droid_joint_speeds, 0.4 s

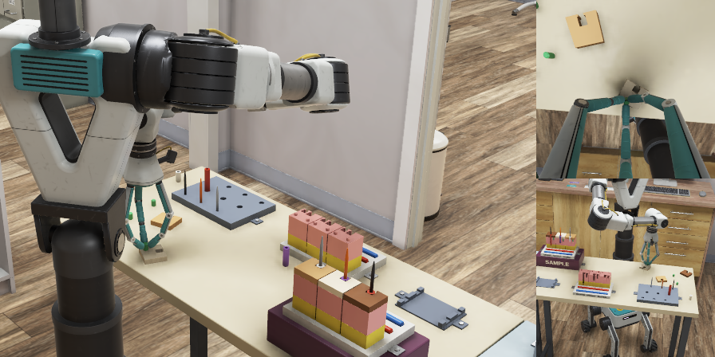R joints 72 27 -101 117 -113 81 62, 305 -7 33, 0 0 -100, -86 -52 0, 8, tips 0 -8 200, 9 6 199, -9 6 199. Torso joints 467. Base. Camera -1150 -524 902, 89 16 -42, 19 -98 3

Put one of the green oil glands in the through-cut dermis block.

[0.18, 0.16, 0.09, 0.19, 0.20, 0.08, -0.03, 1.00, 0.000, 0.000, 0.000, 0.000, 0.000, 0.000, 0.000, 0.000, 0.000, 0.000, 0.000, 0.000, 0.000]
